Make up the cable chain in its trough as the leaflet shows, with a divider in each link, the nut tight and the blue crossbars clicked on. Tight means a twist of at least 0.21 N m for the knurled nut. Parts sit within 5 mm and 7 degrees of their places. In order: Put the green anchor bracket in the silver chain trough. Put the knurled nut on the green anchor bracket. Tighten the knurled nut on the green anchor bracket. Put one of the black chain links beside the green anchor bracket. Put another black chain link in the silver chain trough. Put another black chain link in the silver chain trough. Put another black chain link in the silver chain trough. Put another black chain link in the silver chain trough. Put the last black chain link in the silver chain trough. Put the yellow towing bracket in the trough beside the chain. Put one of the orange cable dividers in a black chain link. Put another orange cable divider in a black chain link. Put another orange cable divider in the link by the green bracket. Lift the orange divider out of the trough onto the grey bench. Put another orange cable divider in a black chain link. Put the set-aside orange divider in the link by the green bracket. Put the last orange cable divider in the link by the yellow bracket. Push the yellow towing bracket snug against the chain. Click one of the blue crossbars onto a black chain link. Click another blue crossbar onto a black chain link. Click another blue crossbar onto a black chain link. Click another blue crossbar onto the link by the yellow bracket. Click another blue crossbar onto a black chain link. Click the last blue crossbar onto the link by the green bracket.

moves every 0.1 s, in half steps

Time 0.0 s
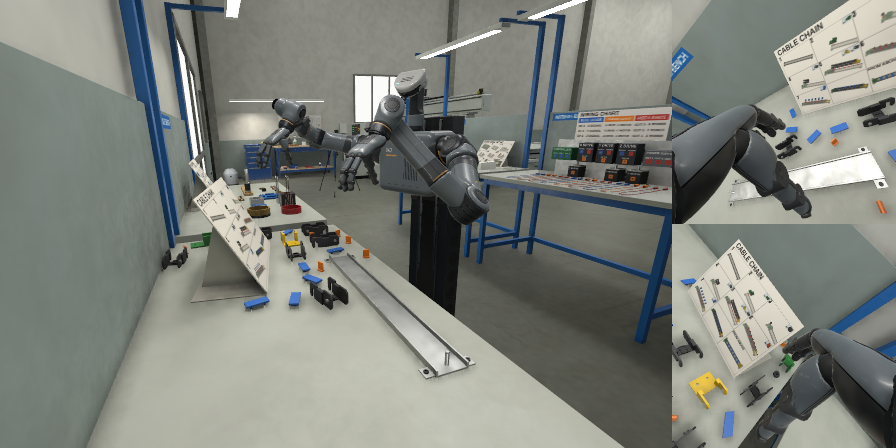C514 R441527575501600501421501439096t517487622i529606624m506607625r482607621e476506672 L516534487500600500580500560096t517513622i529394623m506393625r482393621e594553487

hold
Rm500498500
Rm500481499r501490501
Rm500456486r504458495
Ri500499500m500445464r505437468
Rm500459458r503450449
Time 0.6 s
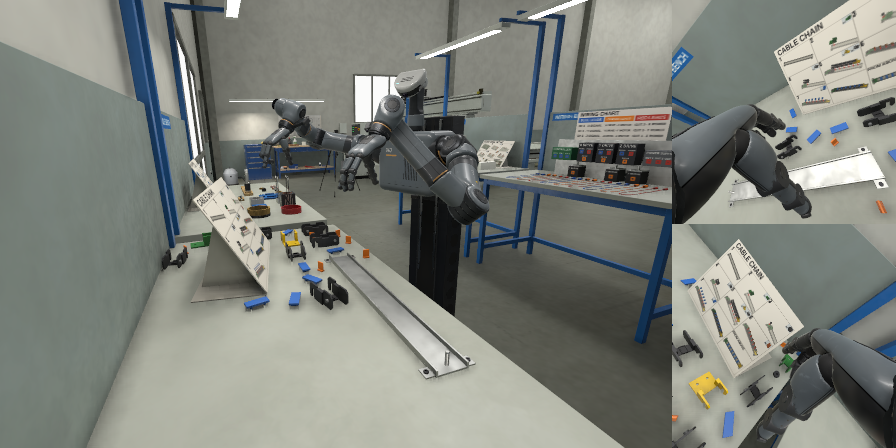C514 R441527575501600501421501439075t517487622i529605624m506553600r487550602e476506672 L516534487500600500580500560096t517513622i529394623m506393625r482393621e594553487

Rm500483470r501478455
Rm500496487
Rm500499494r500500492
Ri500499501m500500495
R500498500t500506502i499489502
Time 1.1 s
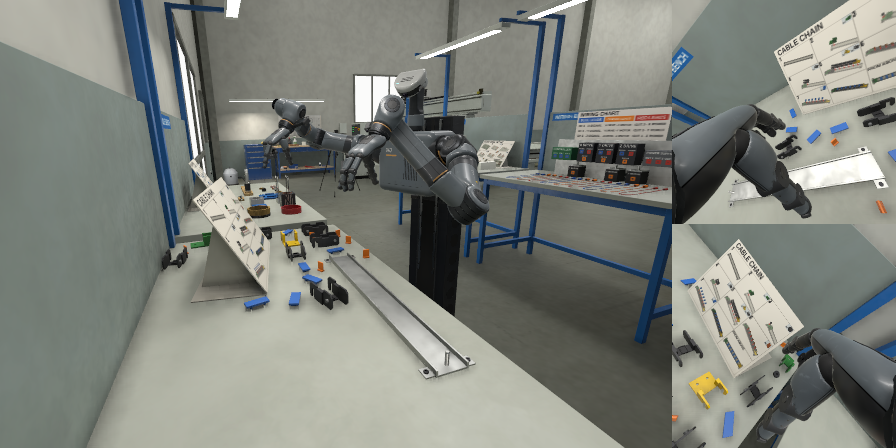C514 R441527575501600501421501439070t517487622i529604624m506544576r487540567e476506672 L516534487500600500580500560096t517513622i529394623m506393625r482393621e594553487

R500496500t500511502i498484502
R500494500t500512501i499487500
Rt500512500i499491499
Rt500510500i499490500
Rt500512500i499488500
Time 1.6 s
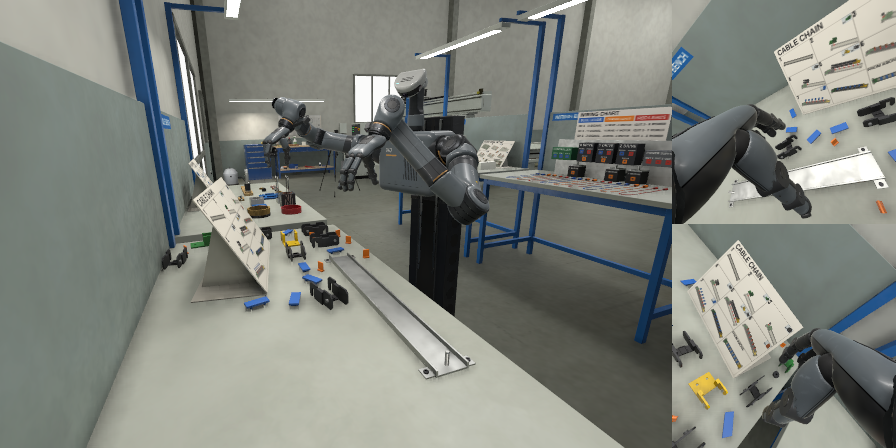C514 R441526575501600501421501439044t517504624i527585625m506544575r487540567e476506672 L516534487500600500580500560096t517513622i529394623m506393625r482393621e594553487

Rt500512500i499489500
R502500499t500510500i500495500
R507500496499498498500t500500499i500497500
R514500488496496493500t501511499i499485497m500500498r500500498
R523498480493492490500t499500500i500499500m500499500r500501500e498500497
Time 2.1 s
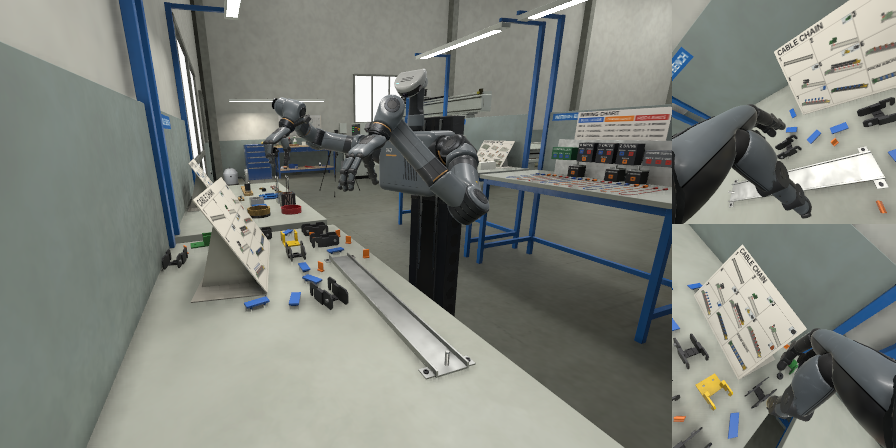C514 R444526573504600498422502437021t517519623i525567624m506544574r487540566e475507671 L516534487500600500580500560096t517513622i529394623m506393625r482393621e594553487

R531494474492488484500t499500500i500502500m500500501r500500501e495498489
R541490468489486481500t500499500i501507501m500500501r500500501e494498487
R550486459484484477500t500501500e493500486
R556480455483482471500e492500484
R564470452480480467500e490500478
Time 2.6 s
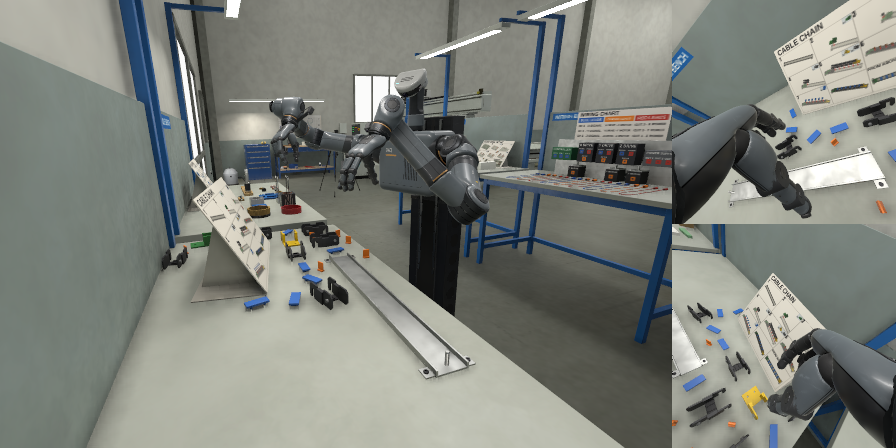C514 R457522562527596488434509426024t517518623i526574625m506544575r487540567e474506668 L516534487500600500580500560096t517513622i529394623m506393625r482393621e594553487

R569460448478478464500e490500478
R572450449476478461500e489498473
R572438449474478457500e490496475
R572428449471478454500e490494471
R567416452471480450500e490492468
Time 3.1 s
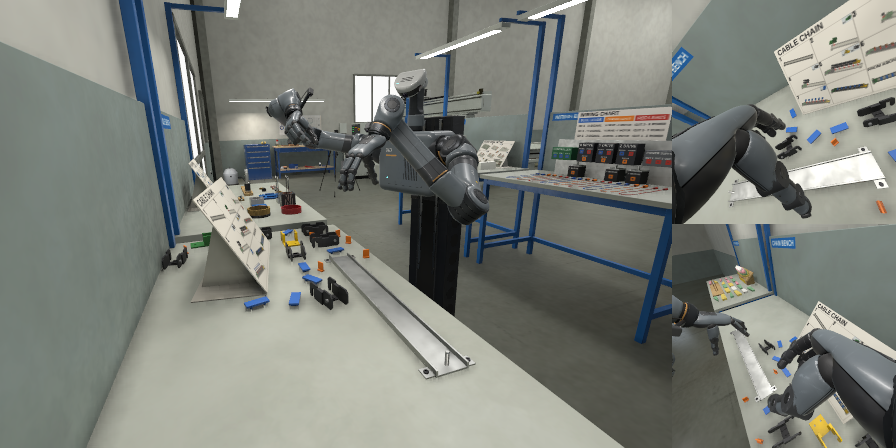C514 R478504547565572476455511411024t517518623i526574625m506544575r487540567e471505660 L516534487500600500580500560096t517513622i529394623m506393625r482393621e594553487

R558406454471484447500e490496468
R547398456471486447500e491494465
R536392456472488444500e493490464
R522390458474492440500e494488463
R506388462478494435500e495490460
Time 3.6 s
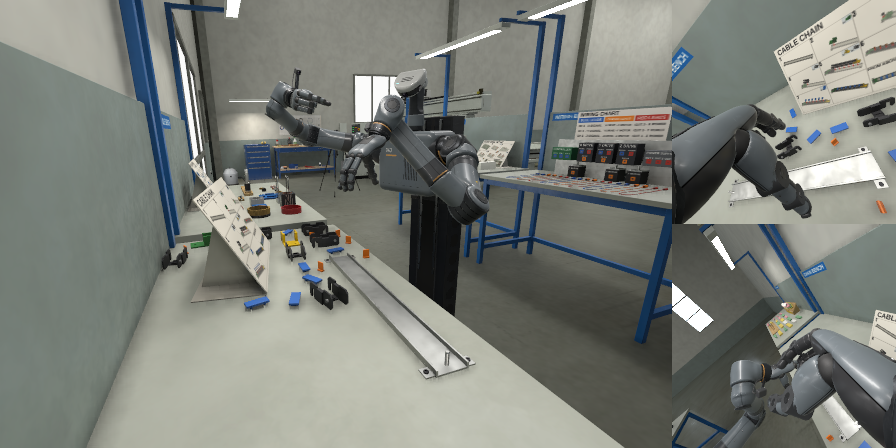C514 R488473534593522472469507405024t517518623i526574625m506544575r487540567e468502650 L516534487500600500580500560096t517513622i529394623m506393625r482393621e594553487

R489388466482494430500e495498460
R475394466484496426500e495502460
R459404465488496426500e496506462
R448416465493496425500e496504459
R441432463496496426500e497506461
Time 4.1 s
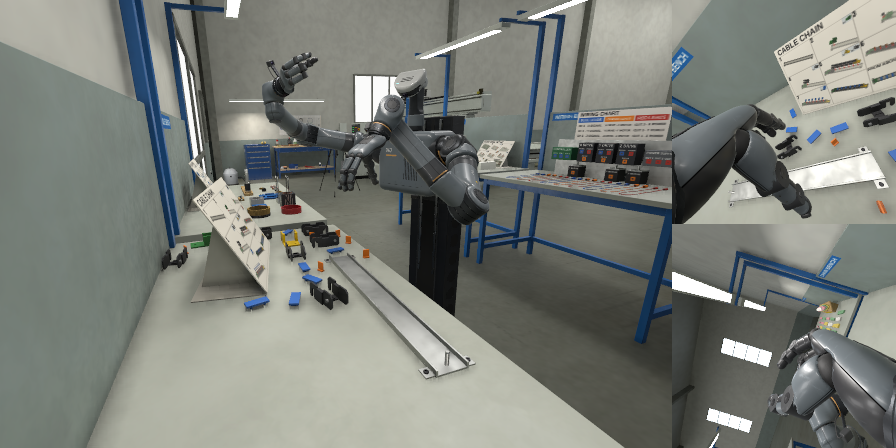C514 R478444525586455476480513403024t517518623i526574625m506544575r487540567e467501638 L516534487500600500580500560096t517513622i529394623m506393625r482393621e594553487

R433446458498496429500e500502461
R429462456500496432500e501500463
R430476453504496435500e502500464
R431490452506496438500e502504464
R437502453508496444500e503504469
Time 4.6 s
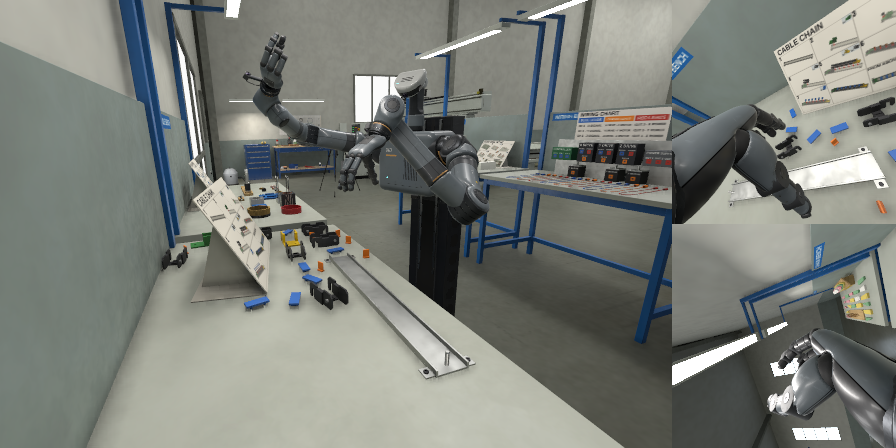C514 R457436512547414478495522403024t517518623i526574625m506544575r487540567e468501627 L516534487500600500580500560096t517513622i529394623m506393625r482393621e594553487

R443510452510494447500e505500472
R451518453510494450500e505498472
R456524457510496454500e504500478
R464524461509496460500e505498482
R471526464508496466500e504496478
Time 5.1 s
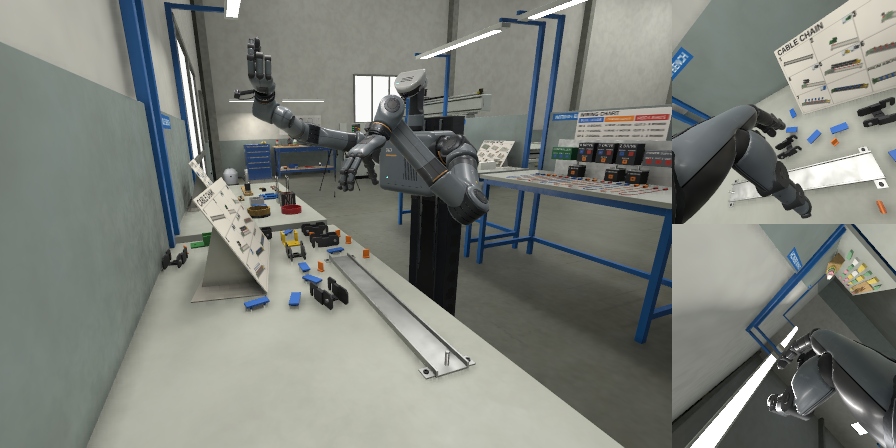C514 R444442500509404472511529405024t517518623i526574625m506544575r487540567e469501620 L516534486500600500580500560096t517513622i529394623m506393625r482393621e594553487

R477524470507496471500e504498481
R485520474506496477500e504500488
R489516481505498482500e502500489
R492510488504498488500
R497504495
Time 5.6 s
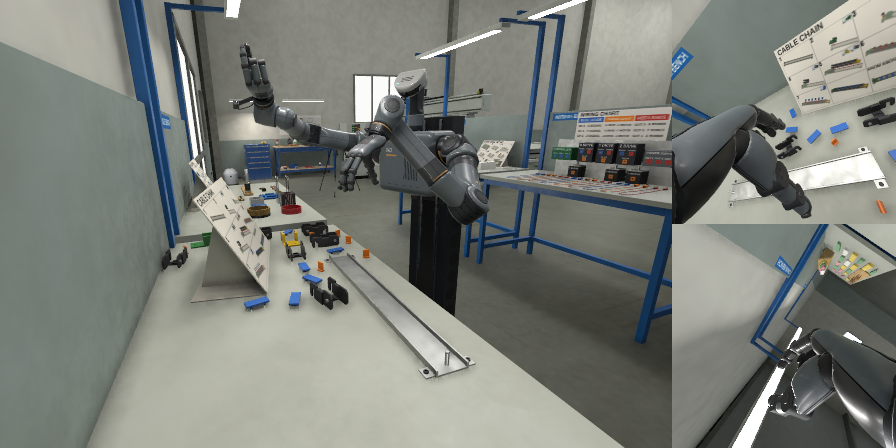C514 R439446495493405468519530406024t517518623i526574625m506544575r487540567e470501616 L516534486500600500580500560096t517513622i529394623m506393625r482393621e594553487

R499500498502500499500
R500500500
hold
hold
hold
R493500500502500496500
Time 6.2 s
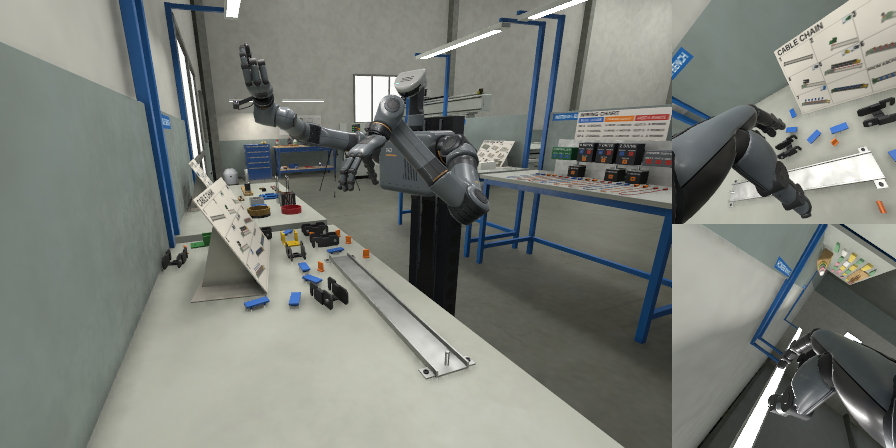C514 R439447494493406468519531407024t517518623i526574625m506544575r487540567e470501616 L516534487500600500580500560096t517513622i529394623m506393625r482393621e594553487

R479504497505500489500e500508500
R459508496509500482500e498520494
R435518496514500471500e498528494
R408532500517502457500e498534489
R383550509521506445500e498542489
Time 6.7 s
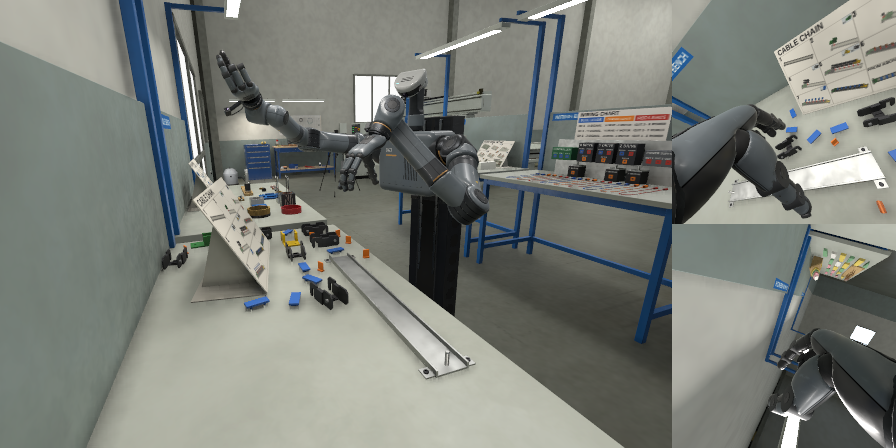C514 R421453494467416457527535410024t517518623i526574625m506544575r487540567e470506614 L516534486500600500580500560096t517513622i529394623m506393625r482393621e594553487

R359576523522510432500e499550491
R339610544521514421500e499560488
R331652564520518409500e502560492
R333690585518524398500e505560494
R353722604515530393500e505560494
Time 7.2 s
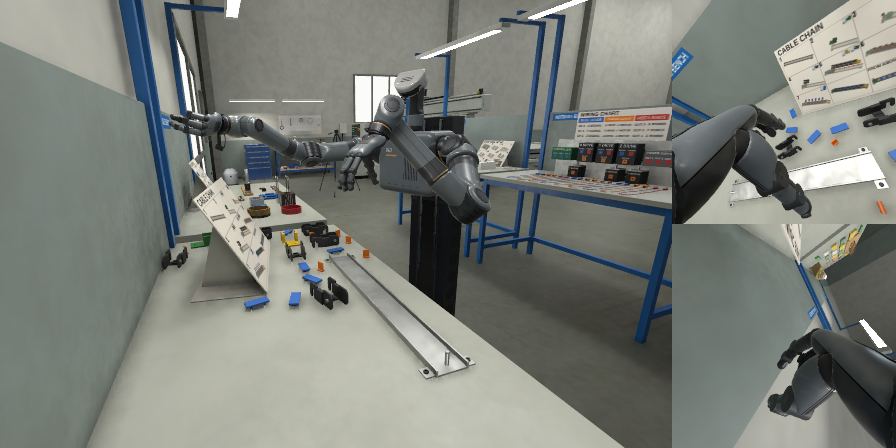C514 R376495511412479458537522410024t517518623i526574625m506544575r487540567e470521613 L516534486500600500580500560096t517513622i529394623m506393625r482393621e595552487

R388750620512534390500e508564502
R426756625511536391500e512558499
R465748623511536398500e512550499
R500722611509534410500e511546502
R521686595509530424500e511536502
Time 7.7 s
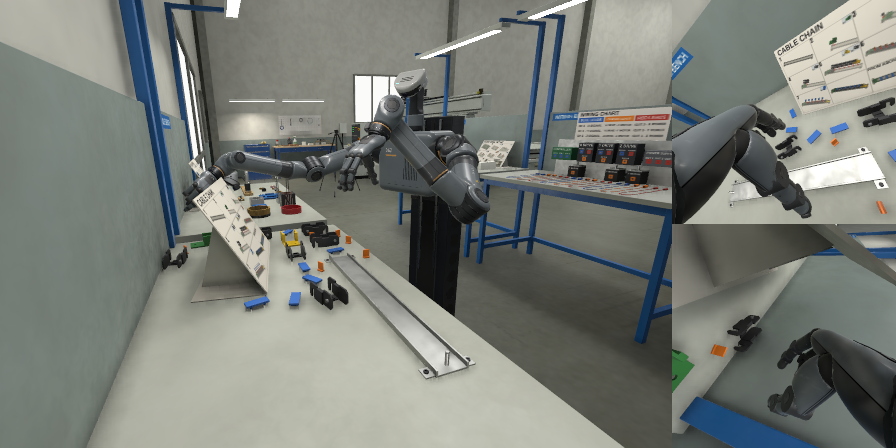C514 R365563546425565490516503401024t517518623i526574625m506544575r487540567e473537614 L516534487500600500580500560096t517513622i529394623m506393625r482393621e595552487

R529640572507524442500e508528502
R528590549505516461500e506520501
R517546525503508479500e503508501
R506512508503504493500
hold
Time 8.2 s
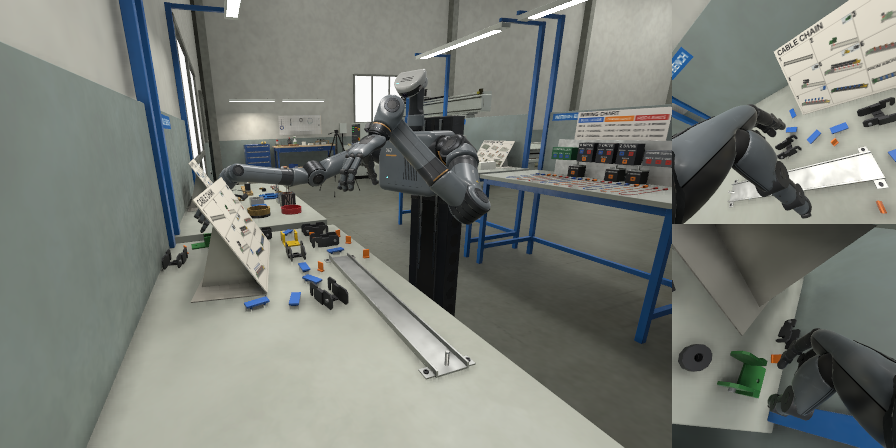C514 R370581555443582499506503400024t517518623i526574625m506544575r487540567e474542614 L516534487500600500580500560096t517513622i529394623m506393625r482393621e595552487

hold
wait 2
R501500497t500505500i500496500
R503502493500502500500
R504504492500504500500t500505500i499496500
R506506491500504500500t500504500i500496500
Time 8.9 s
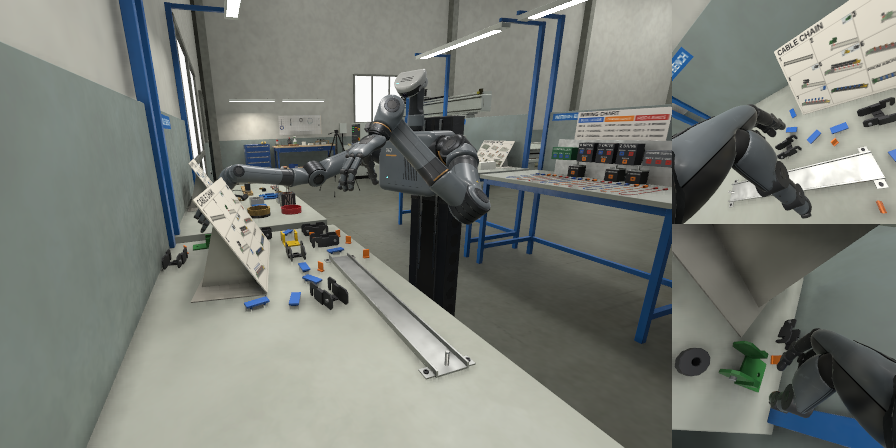C514 R371581554443582500505504400017t517523623i526570625m506544575r487540567e474542614 L516534487500600500580500560096t517513622i529394623m506393625r482393621e595552487

R506506491500504500500t500504500i500496500
R506506491500504500500t500501500i500499500
R506504491t501511497i499489497m500500499r500500498
R504504492500504500500t500500499i500499500m500499500r500499500
R504504492t501511497i499490497m500500499r500500499
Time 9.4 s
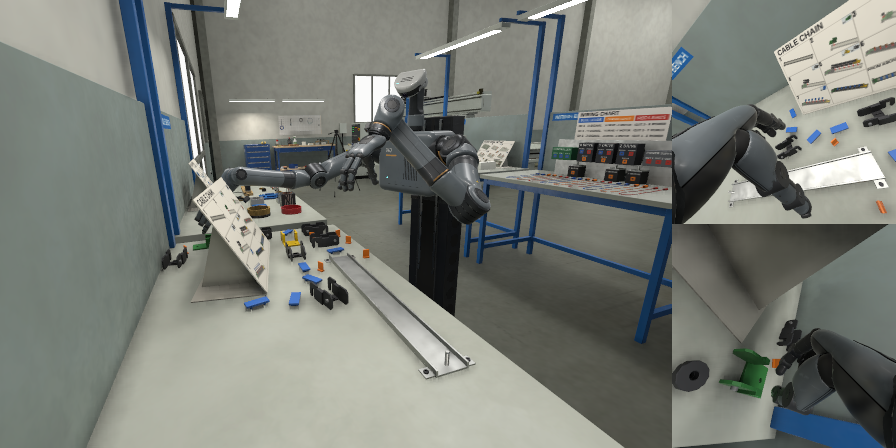C514 R372583552443582503501504400005t517531622i525561623m506544574r487540566e476545613 L516534487500600500580500560096t517513622i529394623m506393625r482393621e595552487

R506506491t499495502i500504502m500500501r500500501
R506506491t500500501i500498500m500501500
R504506492t499495502i500506502m500500501
R504504492
R506504491
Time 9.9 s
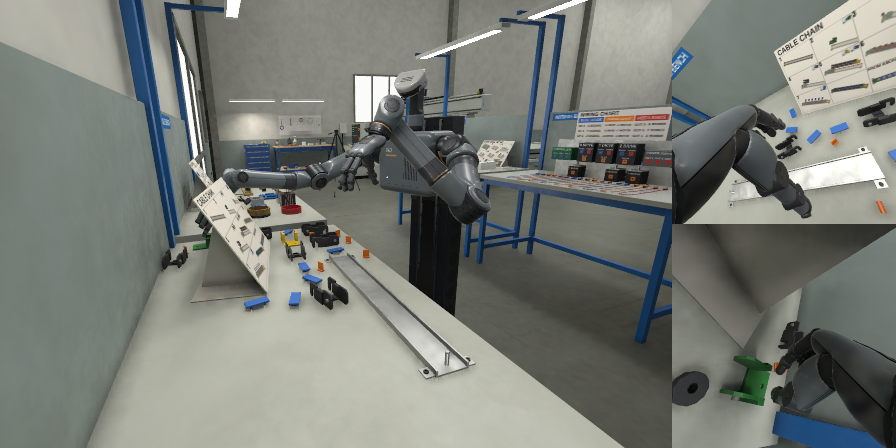C514 R373585550443582503501504400009t517528624i525564625m506544575r487540567e476545612 L516534487500600500580500560096t517513622i529394623m506393625r482393621e595552487

R506506491t500499500
R506506491
R504504492
R505504494
R505506494
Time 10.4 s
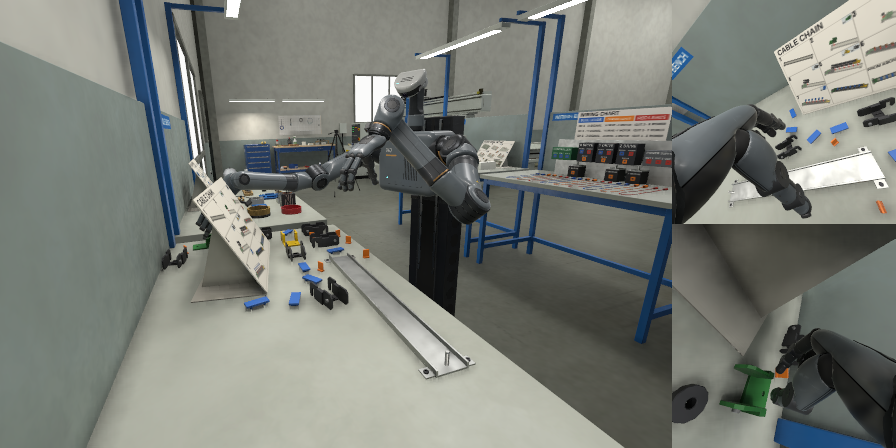C514 R375586547443582503501504400011t516527624i525565625m506544575r487540567e477546611 L516534486500600500580500560096t517513622i529394623m506393625r482393621e595552487

R505508494
R503508493
R502510496
R502510499
R500512500
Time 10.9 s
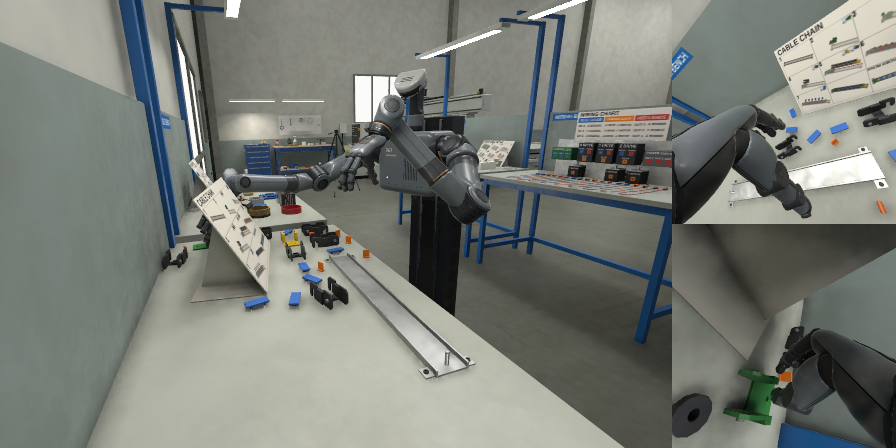C514 R376589546443582503501504400011t516527624i525565625m506544575r487540567e478547610 L516534486500600500580500560096t517513622i529394623m506393625r482393621e595552487

R500512500
R502510499
R501510502
R501508502
hold
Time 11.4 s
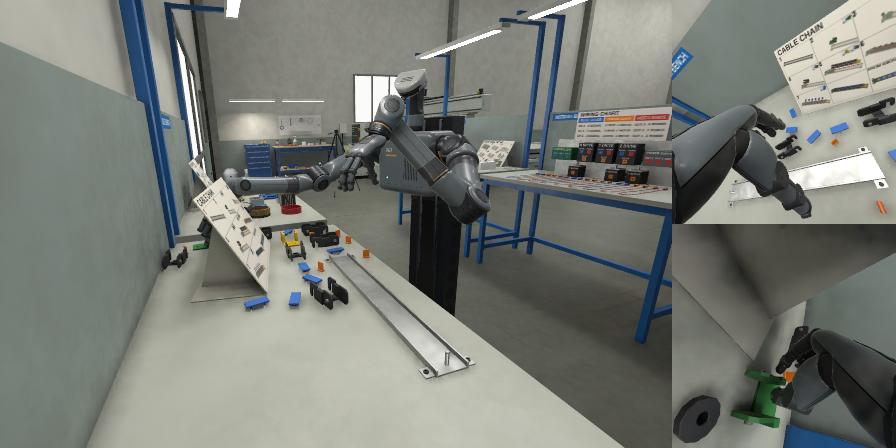C514 R376592546443582503501504400011t516527624i525565625m506544575r487540567e478547610 L516534486500600500580500560096t517513622i529394623m506393625r482393621e595552487

R500500500
hold
Rt501501500i500498500
R500498500500502500500t500505500i499494500
R500498500501502502500t500505500
R500500500t500505500i499494500
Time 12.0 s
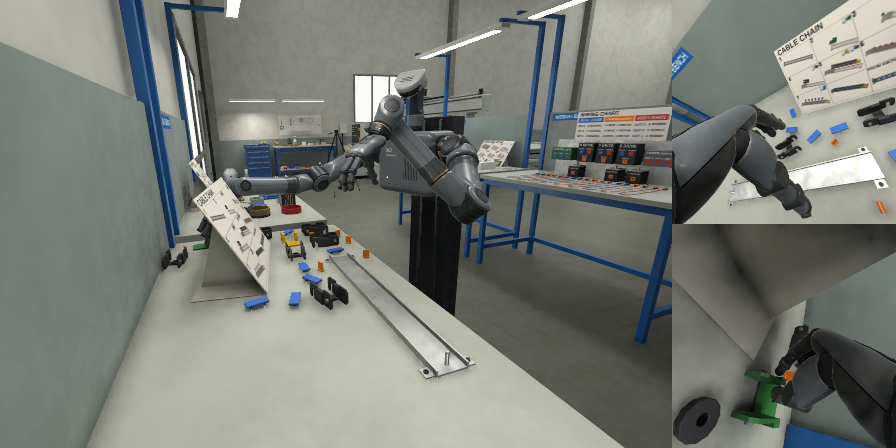C514 R376592546443582504500504400005t517531624i525561625m506544575r487540567e478547610 L516534487500600500580500560096t517513622i529394623m506393625r482393621e595552487

Rt500504500i499494500
Rt500504500i499494500
Rt500501500i500496499
Rt501510497i499489495m500500498r500500499
Rt502519493i498482491m500500497r500500497
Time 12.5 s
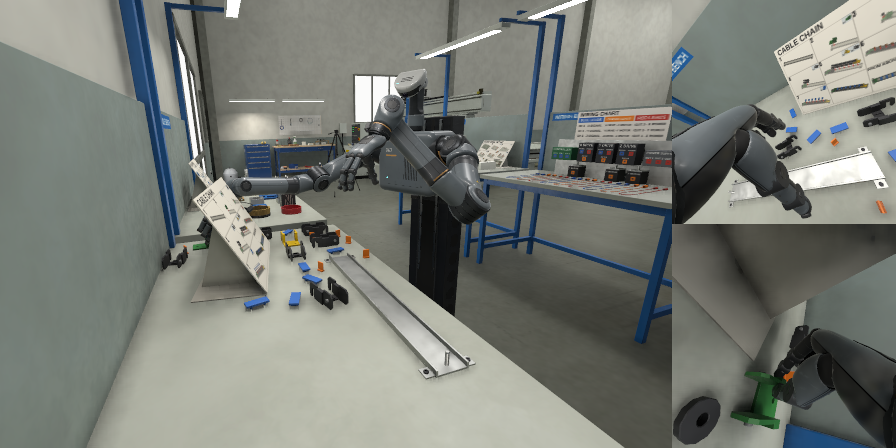C514 R376592546443582504500504400000t516533624i524555625m506544575r487540567e478547610 L516534487500600500580500560096t517513622i529394623m506393625r482393621e595552487

Rt503524490i498478488m500500497
R498494504t504522491i498479489m500500497r500500497
R494488509t506521492i498478489m500500497r500500497
R489476520m500500497r500500497
R483466528m500500497r500500497
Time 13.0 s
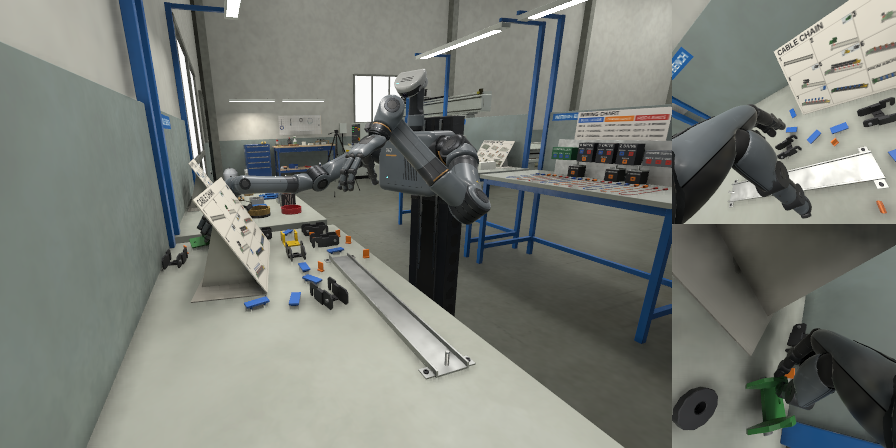C514 R374589548443582504500504400000t513537622i524554624m506544570r487540562e477547611 L516534486500600500580500560096t517513622i529394623m506393625r482393621e595552487

R480460535
R479458536t508520492m500500497r500501497
R485472525
R495486511m500500497r500501498
hold
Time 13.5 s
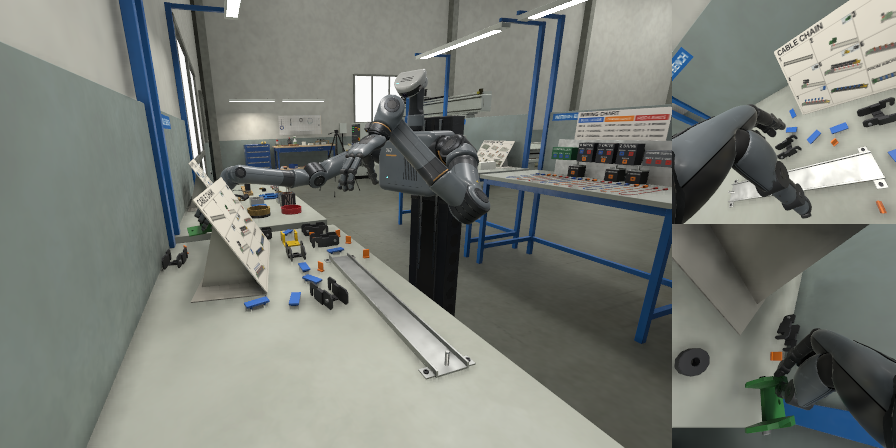C514 R370581555443582504500504400000t514537622i524554625m506544565r487541558e475544614 L516534487500600500580500560096t517513622i529394623m506393625r482393621e595552487

hold
R500480500t508520492m500501499r500501499
R500462500
R500470500500502500500
hold
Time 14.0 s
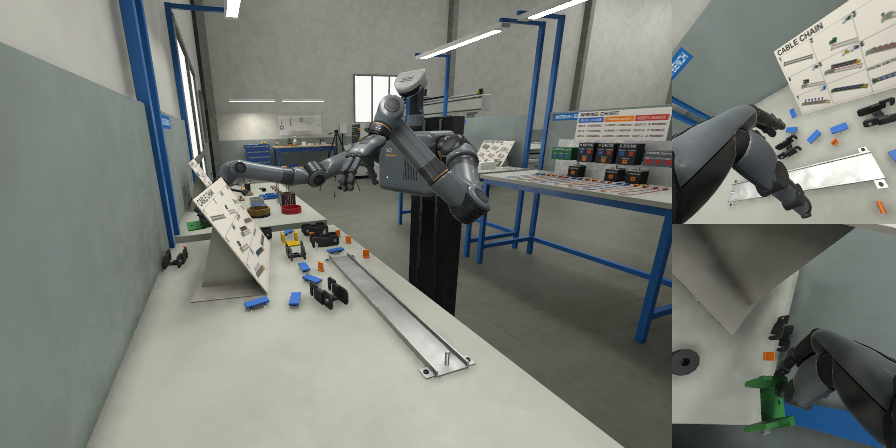C514 R370576555443582504499504400000t514537622i524554625m506545564r486542557e474543615 L516534487500600500580500560096t517513622i529394623m506393625r482393621e595552487

R500498500
hold
R500498500
R499486496
R497456485494500499500
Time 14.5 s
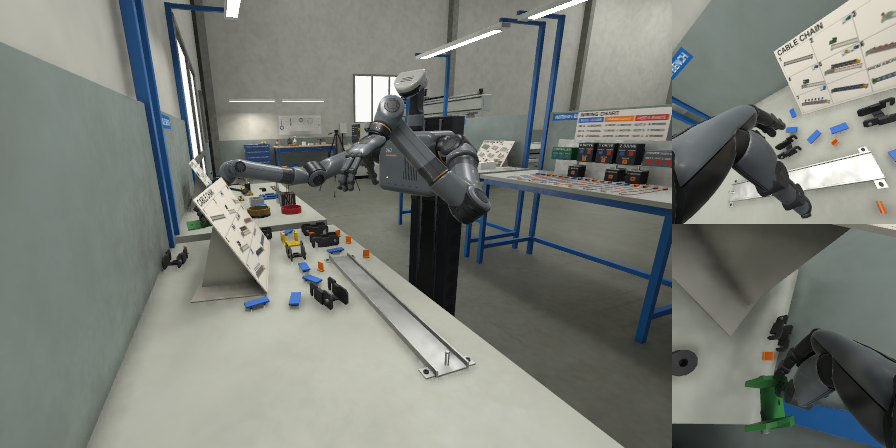C514 R370574555443582504499504400000t514537622i524554625m506545564r486542556e474542614 L516534487500600500580500560096t517513622i529394623m506393625r482393621e595552487

R496414469488502501500e496460476
R497368456479506502500e496448466
R503322447472508502500t509521492i498477488e499430460
R513276445465510502500e501412456
R531234453457512505500e511410452
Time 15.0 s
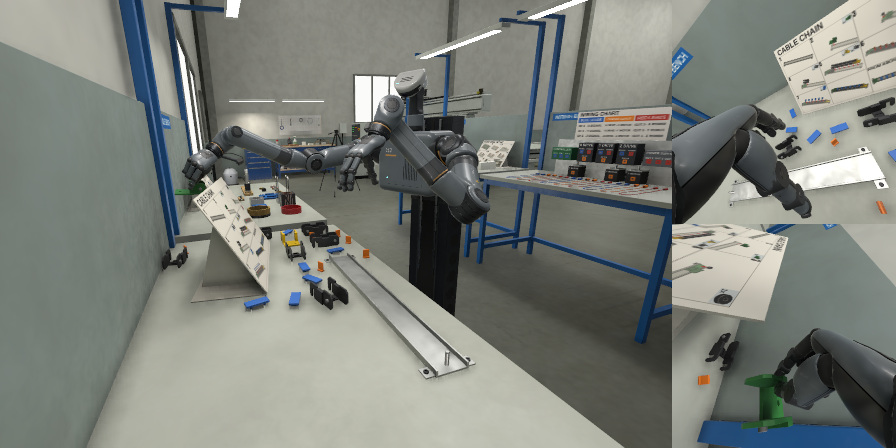C514 R370533542442581489493482402000t516537623i524554625m506545564r486542556e473525605 L516534486500600500580500560096t517513622i529394623m506393625r482393621e595552487

R547216470451512506500e522414451
R561226490451512506500e526418456 Le497504502
R566260508454510507500e529430461
R561312519461506507500e531448467
R549362522470504506500e528460474
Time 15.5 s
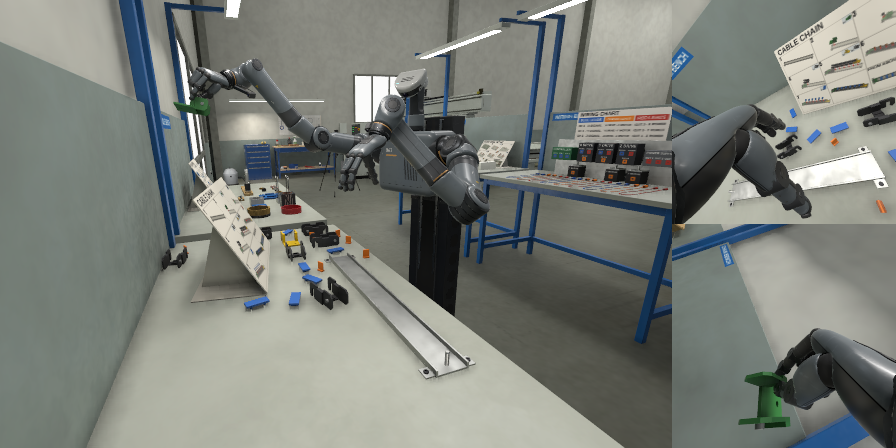C514 R386464539435566462488441420000t516536623i524554625m506545564r486542556e481504593 L516534486500600500580500560096t517513622i529394623m506393625r482393621e594553487

R532418515482502502500e520474484
R514464507e510484493
R503492501498500501500
hold
R500500500
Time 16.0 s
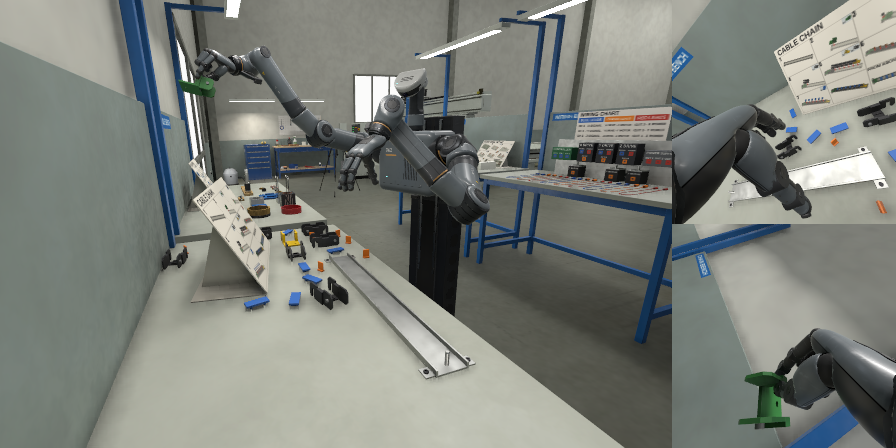C514 R390452541434561457488434426000t516536623i524554625m506545564r486542556e483500591 L516534487500600500580500560096t517513622i529394623m506393625r482393621e594553487

hold
hold
hold
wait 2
R501498502
R501496504
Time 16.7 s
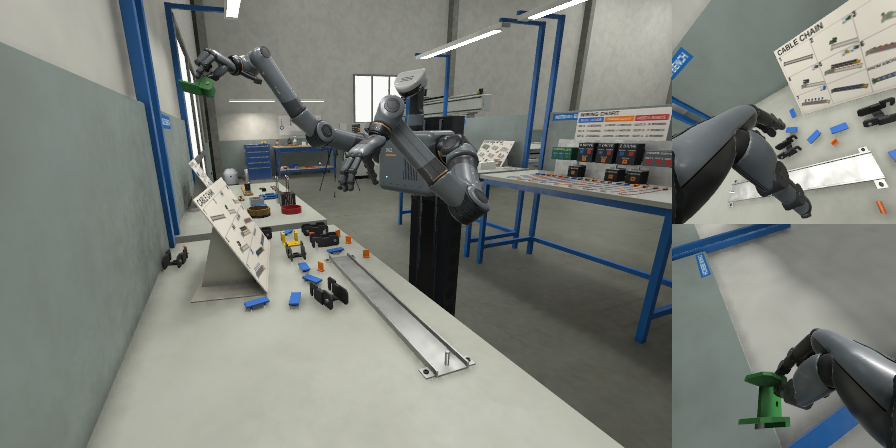C514 R390452541434561457488434425000t516536623i524554625m506545564r486542556e483500591 L516534486500600500580500560096t517513622i529394623m506393625r482393621e594553487

R501492512502502499500
R499488520503502498500e493490514
R497480528505502497500e488484525
R498476540505504494500e484478530
R501472548505506494500e484478533
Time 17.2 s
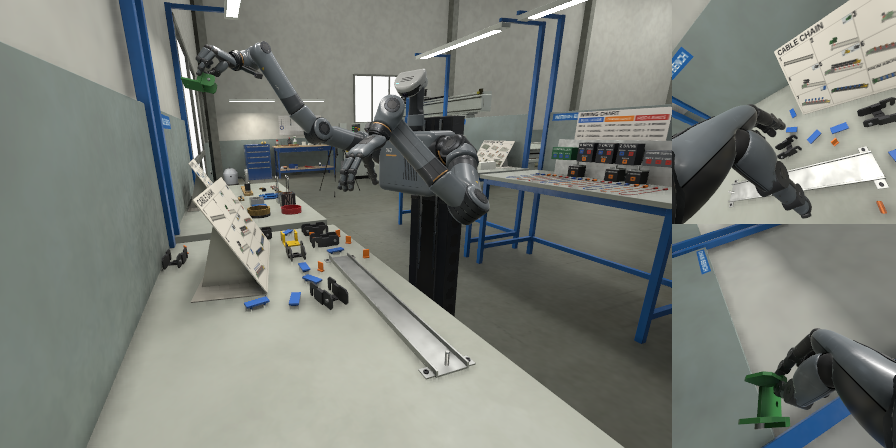C514 R390448547434565461484438424000t516536623i524554625m506545564r486542556e481497596 L516534486500600500580500560096t517513622i529394623m506393625r482393621e594553487

R503468554509506492500e485468542
R508464558509504489500e487458548
R515464558511504488500e490454550
R521468553513506487500e496454548
R525472548514506485500e501452545
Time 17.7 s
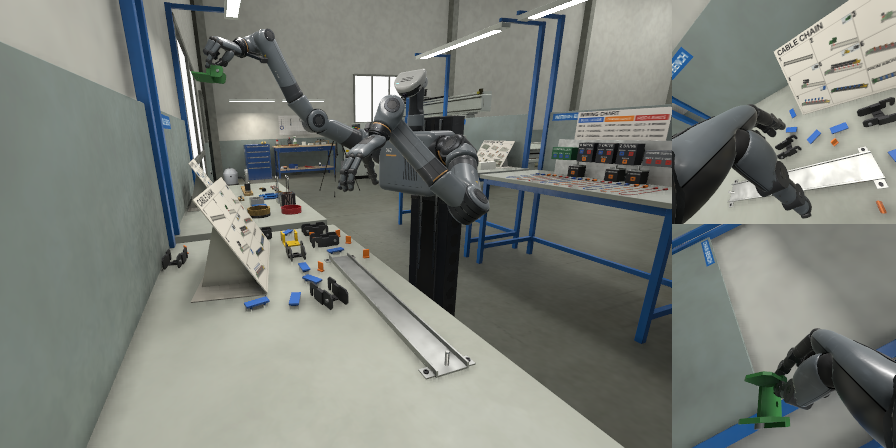C514 R393440563440575472473448419000t516536623i524554625m506545564r486542556e478486608 L516534487500600500580500560096t517513622i529394623m506393625r482393621e594553487

R531478539515504483500e506454544
R539488532516502482500e507458539
R543500524518504480500e507468532
R548516513520504477500e502480528
R556542501523506470500e491500530
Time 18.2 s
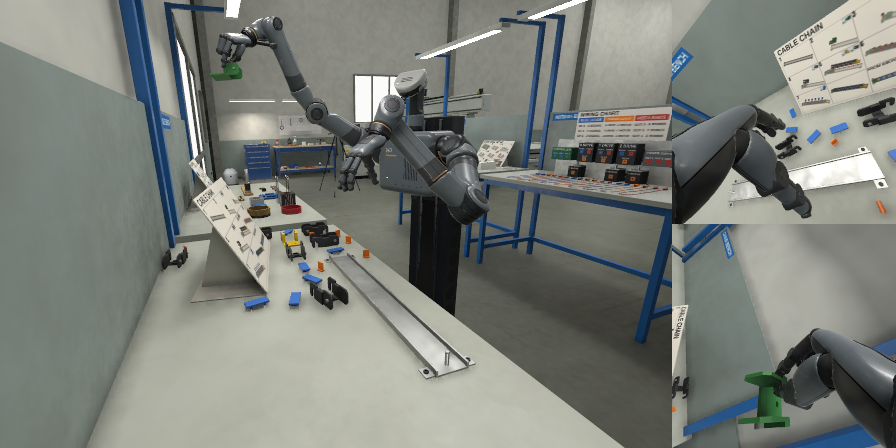C514 R404440572454588488461469413000t516536623i524554625m506545564r486542556e479477618 L516534487500600500580500560096t517513622i529394623m506393625r482393621e594553487

R558574490526508468500e479524536
R550600485525512469500e470542542
R540614487520514469500e468550546
R534622494517514472500e470554549
R533628502516516474500e475556556
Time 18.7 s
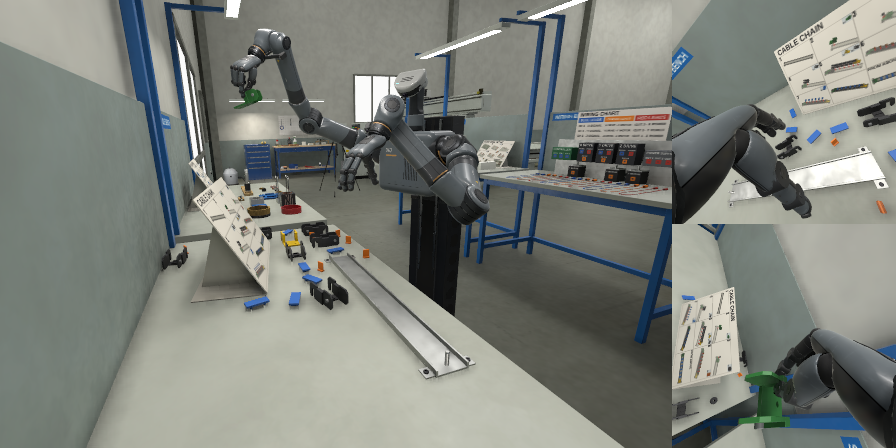C514 R418468570481597513446501416000t516536623i524554625m506545564r486542556e471488631 L516534486500600500580500560096t517513622i529394623m506393625r482393621e594553487

R531632510515520475500e479558555
R530632519510522476500e486556565
R528628524509522477500e494550569
R530624533508522480500e501546572
R530616540508522483500e508534572
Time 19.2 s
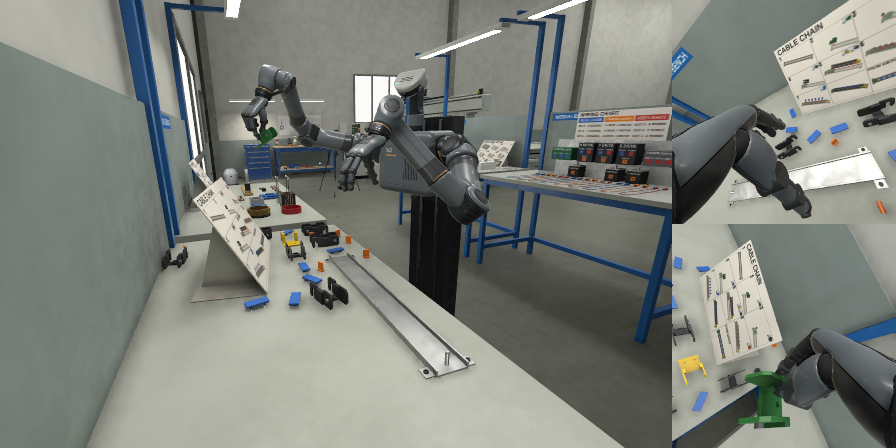C514 R427504576505597526432522430000t516536623i524554625m506545564r486542556e468503649 L516534486500600500580500560096t517513622i529394623m506393625r482393621e594553487

R531606542504522485500e516526576
R531592542503520486500e521516573
R528576541504518488500e523504562
R524560535502514489500e522500550
R519548528502512492500e520498540
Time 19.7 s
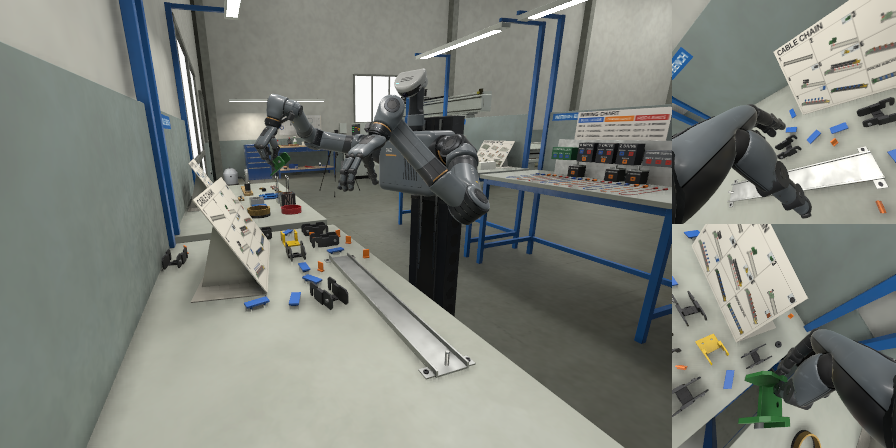C514 R436529588521594527424533444000t516536623i524554625m506545564r486542556e474506668 L516534487500600500580500560096t517513622i529394623m506393625r482393621e594553487

R515536522501508494500e518496534
R511524517499506496500e514496524
R507514510501504497500e508494512
R503504505e503498505
hold
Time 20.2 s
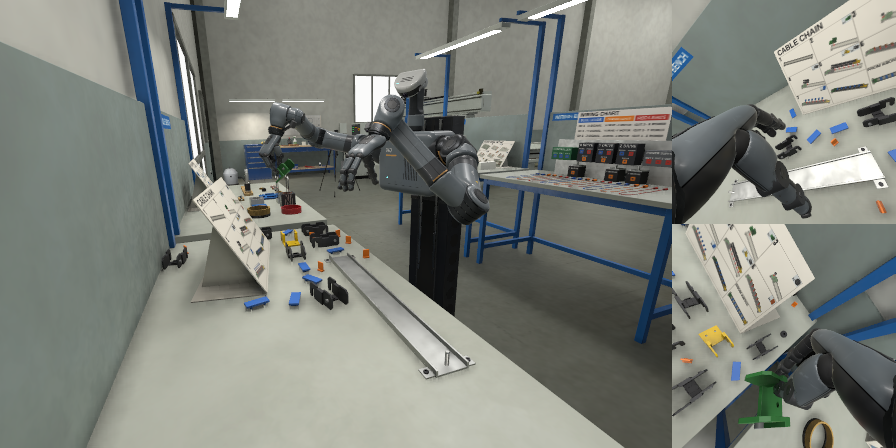C514 R439535592526593526422536449000t516536623i524554625m506545564r486542556e477505673 L516534487500600500580500560096t517513622i529394623m506393625r482393621e594553487

hold
R500500500
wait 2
R500498500 L500498500
R500492500e500492500 L500492500e500492500
R502480499e500480500 L500480500e501482502
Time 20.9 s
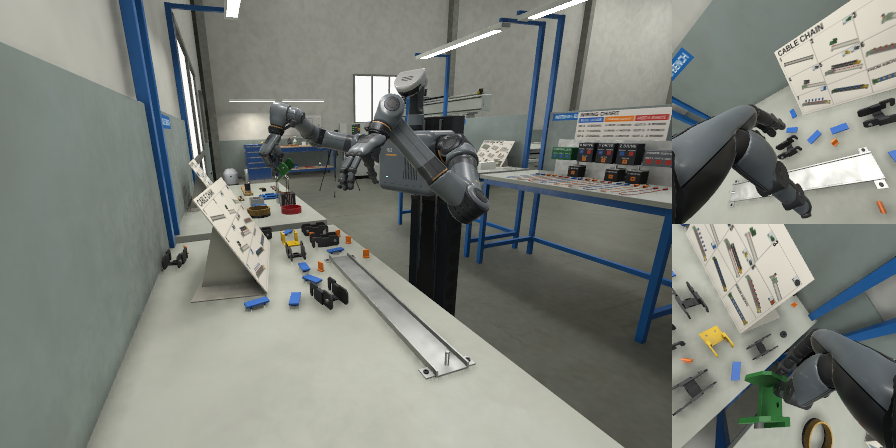C514 R438534592526593526422536449000t516536623i524554625m506545564r486542556e477505673 L516533486500600500580500560096t517513622i529394623m506393625r482393621e594552487

R502468499e500468500 L501468502e501470502
R501456502e500460500 L503458501e500460500
R501448502e499456498 L503450501e496454498
R500450500e499458498 L500450500e496454498
R500454500t508522491e499458498 L500454500e497456499
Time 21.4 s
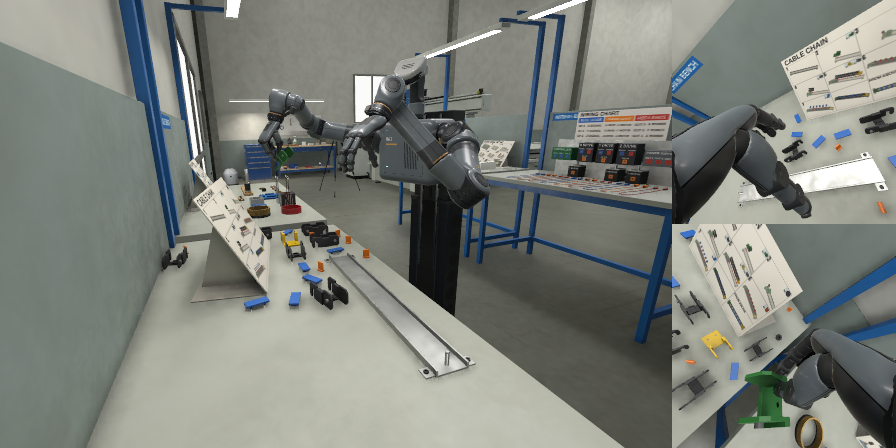C514 R439521592526593526422536449000t516536623i524554625m506545564r486542556e477494673 L516520487500600500580500560096t517513622i529394623m506393625r482393621e593541487

R500458500e500458500 L500458500e500458500
R500458500e500458500 L500460500e500458500
R500460500e500460500 L500460500e500460500
R500460500e500460500 L500460500e500460500
R500460500e500460500 L500460500e502460499
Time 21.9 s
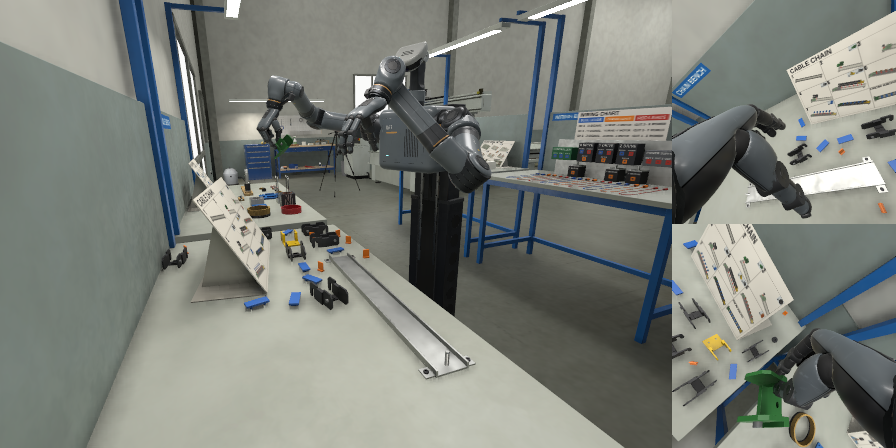C514 R439511592526593526422536449000t517536623i524554625m506545564r486542556e476483673 L516510487500600500580500560096t517513622i529394623m506393625r482393621e593529487

R500460500e500460500 L500462500e503462501
R500458500e500460500 L501460502e500460500
R502460499e500460500 L501460502e500462500
R503462501e500462500 L502460499e500462500
R501464502e501462502 L502464499e503464501
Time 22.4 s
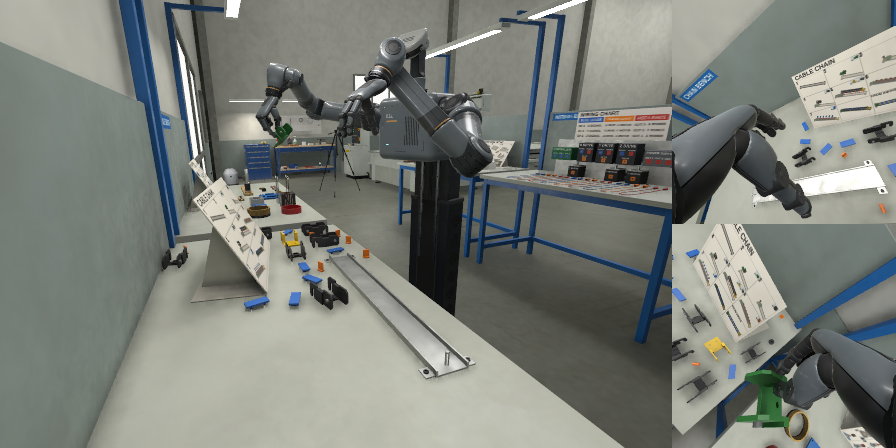C514 R439498592526593526422536449000t517536623i524554625m506545564r486542556e476471673 L516498486500600500580500560096t517513622i529394623m506393625r482393621e593518487

R500472500e501464502 L500472500e507468503
R500484500e501474502 L500484500e507478503
R500494500
hold
hold
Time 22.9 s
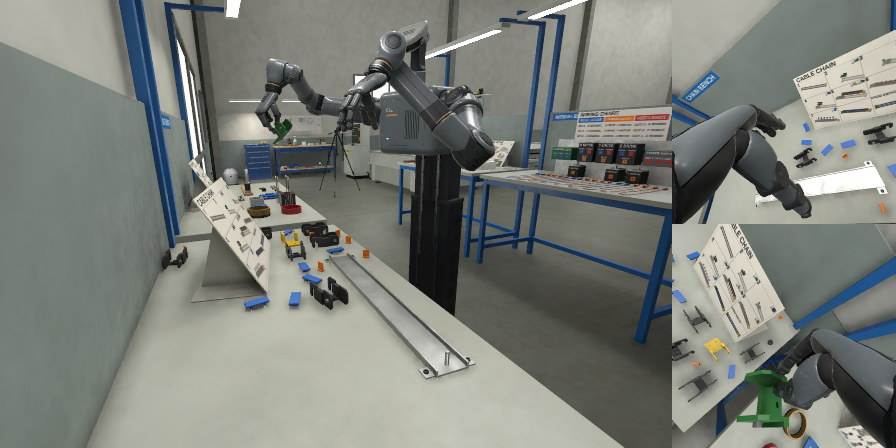C514 R439496592526593526422536449000t517536623i524554625m506545564r486542556e477466673 L516495487500600500580500560096t517513622i529394623m506393625r482393621e594514487

hold
hold
B500500502
B500500510
B500500522
